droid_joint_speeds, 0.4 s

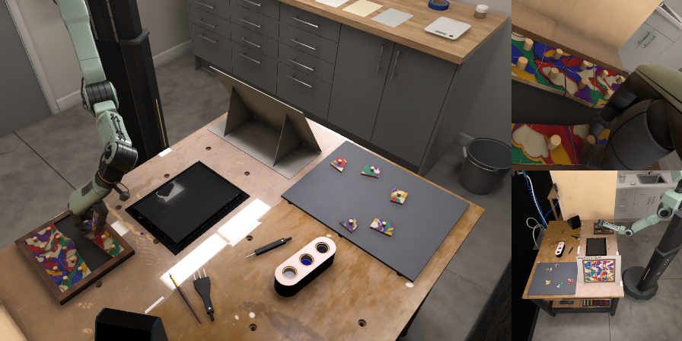R joints -41 34 65 -41 -100 88, 633 295 41, 4 -4 -100, 58 -81 5, 4, tips 19 40 149, 21 74 151, 8 53 86, -13 49 77. Torso joints 705. Base. Camera 1253 977 1027, -69 -20 -69, -27 96 0

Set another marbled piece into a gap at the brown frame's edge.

[-0.04, 0.01, 0.25, -0.04, -0.18, -0.19, 0.85, 0.000, -0.014, 0.000, 0.000, 0.012, -0.002, -0.002, 0.000, 0.007, 0.000, 0.000, 0.007, 0.000, 0.000, 0.000, 0.000]
